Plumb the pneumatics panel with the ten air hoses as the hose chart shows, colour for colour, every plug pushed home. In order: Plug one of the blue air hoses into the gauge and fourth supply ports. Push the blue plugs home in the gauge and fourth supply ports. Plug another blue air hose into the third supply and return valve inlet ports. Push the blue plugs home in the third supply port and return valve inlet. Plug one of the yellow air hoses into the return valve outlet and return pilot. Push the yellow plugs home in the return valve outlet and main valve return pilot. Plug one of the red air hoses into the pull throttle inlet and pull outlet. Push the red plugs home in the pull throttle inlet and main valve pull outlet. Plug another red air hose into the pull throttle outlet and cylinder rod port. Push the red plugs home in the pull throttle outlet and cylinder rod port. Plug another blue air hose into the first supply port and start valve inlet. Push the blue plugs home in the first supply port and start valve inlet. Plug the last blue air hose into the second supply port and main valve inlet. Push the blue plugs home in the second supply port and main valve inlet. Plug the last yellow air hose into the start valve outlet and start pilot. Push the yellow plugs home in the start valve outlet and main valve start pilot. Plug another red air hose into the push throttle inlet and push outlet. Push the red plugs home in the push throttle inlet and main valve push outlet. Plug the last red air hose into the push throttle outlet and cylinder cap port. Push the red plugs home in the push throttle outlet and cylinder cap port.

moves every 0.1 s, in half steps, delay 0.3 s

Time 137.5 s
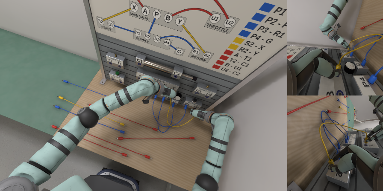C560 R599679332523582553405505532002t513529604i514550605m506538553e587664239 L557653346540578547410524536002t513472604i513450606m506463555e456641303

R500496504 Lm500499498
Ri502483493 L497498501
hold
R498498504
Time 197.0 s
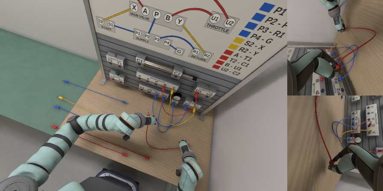C560 R584689287554579528459496591002t512528605i513549607m506537556e564698200 L527659314506583555400502508003t513471604i513449606m506462555e440660301

R533422555501460492500t501514495i502486495e571434563 L541430542498510490500t501491498i501508498m500500499
R533422560501464494500t502516495i503484494e561428570 L540430543498510488500t501490497i501509497
R530422563498466495500e550420576 L539430545500512489500t501489496i502511496
R522424566493468497500t502515495e539412582 L537436546501510487500t501488496i502513496m500500499
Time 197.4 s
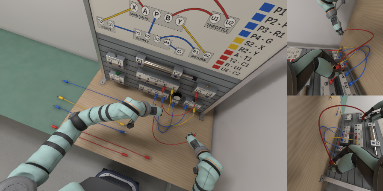C560 R589671297546575548431496572003t512528605i513549606m506538553e581686211 L535646322516584551402508517003t513471604i513449606m506462555e447650303

R516424568490470498500e526404585 L535444546501510487500t501487495i502513495
R510428572487472499500e513398591 L531454548504510486500
R508436571485474500500e498396591 L528462551504510486500
R505454559487480499500 L519476543503508488500
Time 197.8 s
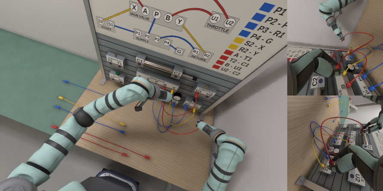C560 R595655312534576556414501552003t513528605i515549606m506538553e590666228 L545632333527583548404516524002t513470604i513450606m506462553e455639303

R503470543492486499500 L511486529502504490500
R500486520496494500500 L503492512502502494500
R497494503
Rt503513496i501486495 Lt501492497i502509497
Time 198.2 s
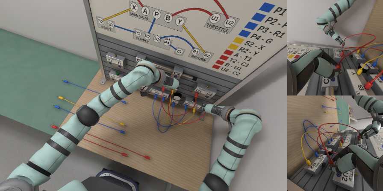C560 R597644326524581553406505535003t513528605i515549606m506538553e589646244 L551626343537580547408524531002t513470604i513450605m506462553e460632302

Rt502509498i500490497 Lt500495499i501506499
Rt502508498i500491497 Lm500500501
Rm500500501
hold
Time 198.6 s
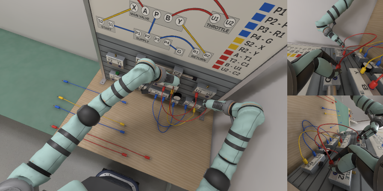C560 R598643328522582552406505533003t513528605i515549606m506538553e589645245 L552625344538579547409525532002t513471604i513449605m506462553e460632302

Rt501509497m500499501
hold
hold
hold
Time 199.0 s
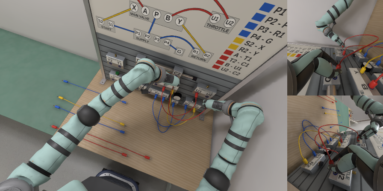C560 R598643328523582552406505533003t514528605i513549606m506538554e589645245 L552625344538579547409525532003t513471604i513449606m506462554e460632302

hold
hold
L495496496
R496494498503496499500t500510497i501490497 L496494500497502501500t501493497i501508497
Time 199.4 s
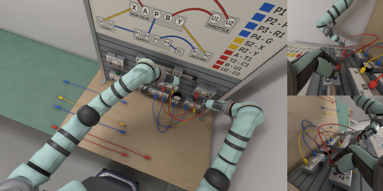C560 R598643328523582552406505533003t514528605i513549606m506537554e589645245 L552625344538579547409525532003t513471604i513449606m506462554e460632302

R497490503508488497500t500511497 L495490507495504502500t501492497
R498488506508488497500m500501499 L497490507495502502500t501491497i501509497
R499492508i502489497 L499492506m500500499
R499496508501498498500 L499494506
R499496506 L499496508
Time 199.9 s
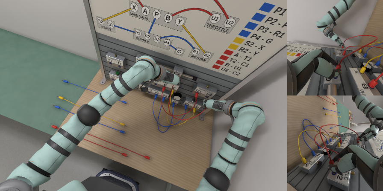C560 R598642329520580557404505528003t513528605i513550606m506537554e588645246 L552624345538581544409525533002t513471604i513450606m506462554e461629302

R499496506 L499496506
R499496506 L498496504
R500496504i502488496 L497498503
Rt500513496i502486495
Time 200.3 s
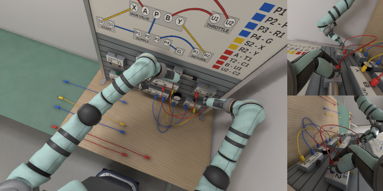C560 R598642331520579557404506527003t514528605i514550607m506538553e587643247 L552624348538581544409525533002t513471604i513449606m506462553e462627301

Rt499510497i501489496
Rt499512496i501487495 Lt501489497i502511497
Rt499514496i502485495 Lt501488496i502513496
Rt500515494i503484494 Lt501486495i502515495
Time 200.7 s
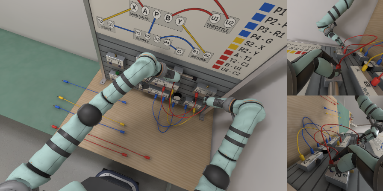C560 R599642332520579557404506527003t514528605i514549607m506538553e587642248 L552624348538581544409525533002t513471604i513449606m506462553e463626301

Rt499517494i503482493 Lt501485494i502516494
Rt499519493i503480492 Lt501483493i503518493
R499496502t499517494i503482493 L497498503
R501498507i503480492 L499498508
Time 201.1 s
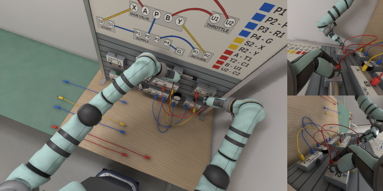C560 R599642332521579557404506527002t514529605i513549606m506538553e587642248 L552624348538581544409525533001t513470604i513450606m506462553e463626301

R502498512t499516494i502482493m500500499 L500498511i504519493
R503500512t499518493i503480492 L501500513
R502500512t499519492i503479491 L501502513
Rt499518493
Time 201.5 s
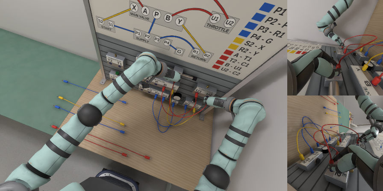C560 R599641333520579557404505527002t514529605i514549606m506538553e586641249 L553624349538581544409524533001t514470604i516450606m506462553e464625300

Lt505483494i492517492
R501500503502500501500
Lt509483494
Lt503486495i503514494
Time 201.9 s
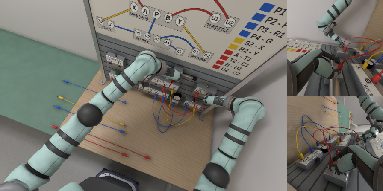C560 R599641334521579557404506527002t515529604i514549607m506538552e586640249 L553624351538581544409525533000t509469603i521453606m506462553e464623300

R498498504
Lt499503502i499497502m499501509
L497498501t501501502i500500501
L497498501t501499502
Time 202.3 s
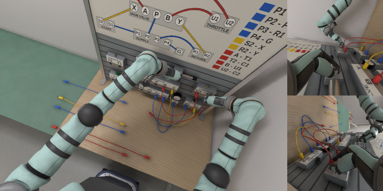C560 R599642334520579558404505527002t515529604i514549607m506538552e586640249 L553624351538581544409525533000t512465602i514458604m506462553e465623300

Lt501496501m500500503
Lt501494498i501506498m500500501
Lt502490496i502511497m501500497
Lt501496498i501506499
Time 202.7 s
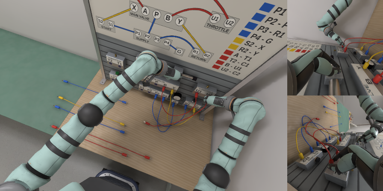C560 R599641334520579558404505527002t515529604i514549607m506538552e586640249 L553624351538581544409525533000t512466605i514456605m505464562e465623300

R498498499t497518493
Lt501496499m500500498
Lm500500498
Lt501496499i500501500m500500499
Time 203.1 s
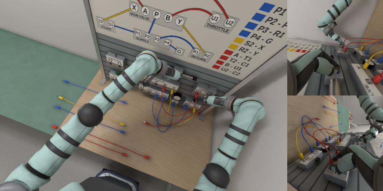C560 R599642334520579558404505527002t515529604i514549607m506538552e586641249 L553624351538581544409525533000t512466605i515458605m506464559e465623300

Lm500500501
Lt501495498i500502499m500500502
Lt501494498i501504498
L491496485499492502500t501497499i500501500
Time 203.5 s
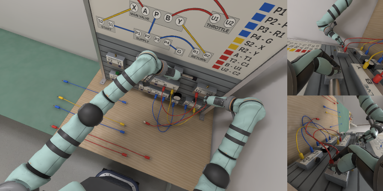C560 R599642334520579558404505527002t514529604i514549607m506538552e586641249 L553624351538581544409525533000t512467605i515458605m506464558e465623300

L485494469499482506500t501506500i499492501m500500502
L478500451500470511500t500513500i498486500m500500503
L471508435499458513500i499487500
L466522433500452511500t500509500
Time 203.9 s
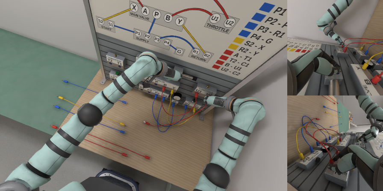C560 R599642334520579558404505527002t514529604i514549607m506538552e586641249 L552624348533582547406523526000t512467604i514455606m506464560e462627301

L464540437500450511500i499496500
L466558442498450510500
L468572447498450510500
L469582452498450510500t501500500e507536490
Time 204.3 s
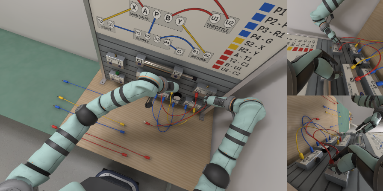C560 R599642333520579558404505527002t514529604i514549607m506538552e586641249 L544629334508584554401515492013t512479604i513443606m506464562e457635303

L471590457498452510500t500499500e504526491
L473596462499452508500e507522490
L476596466499454508500e512516488
L479598469497454507500e518508488
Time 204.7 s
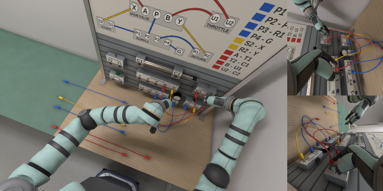C560 R600642333520579558404505527002t514529604i514549607m506538552e586641249 L536651322480584551413508452013t513479604i512442606m506463562e458644301

L482600477498450506500e525500487
L488594488498450506500e535500480
L494584499496450505500e542500473
L499562508497458503500e539502469
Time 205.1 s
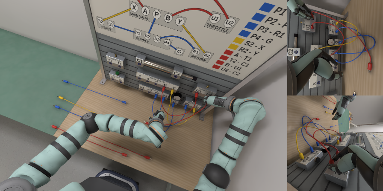C560 R599642333520579558404505527002t514529604i514549607m506538552e586641249 L532671316461583541432504427013t512479604i512442606m506463562e461646298

L502538512499472502500
L499520508500484500500
hold
hold
